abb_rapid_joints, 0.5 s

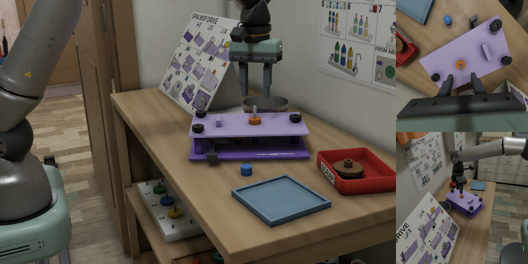R joints 17 27 15 81 -7 73 -44, 592 -64 936, 0 1 -100, -67 74 0, 42. Torso joints 354. Base. Camera 128 -935 1214, 32 88 -35, 93 -36 -5
MoveAbsJ [17.4,26.7,15.4,81.2,-6.8,73.0,-44.0], vmax, fine, tool0;
g_MoveTo 41.7;
Set_torso [354.5];
Set_base [0.0,0.0,0.0];

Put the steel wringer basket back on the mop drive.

MoveAbsJ [7.3,37.7,15.6,67.7,-9.4,75.7,-34.9], vmax, fine, tool0;
Set_base [0.0,0.2,0.0];
